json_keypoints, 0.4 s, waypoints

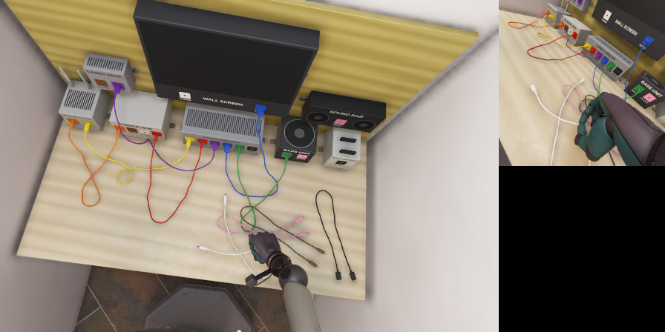R 405 -145 64, -8 17 -98, 92 40 -1, 0, tips 17 38 107, 19 51 108, 7 45 62, -10 43 56, -22 42 51. Base. Camera 311 -27 1158, 33 -6 -94, 11 -99 11
{"arm": {"points": [415.0, -165.2, 181.8, 395.6, -148.7, 64.1, 414.0, -140.7, 63.9], "thumb": [17.3, 38.2, 106.8], "index": [19.1, 51.4, 108.3], "middle": [6.6, 44.9, 62.3], "ring": [-9.9, 43.4, 55.5], "little": [-21.8, 41.6, 50.9]}, "base": [0.0, 0.0, 0.000]}

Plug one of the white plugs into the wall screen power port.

{"arm": {"points": [412.5, -218.6, 138.3, 394.9, -201.1, 20.4, 413.0, -192.5, 20.7], "thumb": [18.4, 47.5, 101.7], "index": [21.2, 42.3, 102.2], "ring": [-10.1, 42.9, 55.6], "little": [-21.5, 41.6, 51.0]}, "base": [0.2, 0.0, 0.000]}
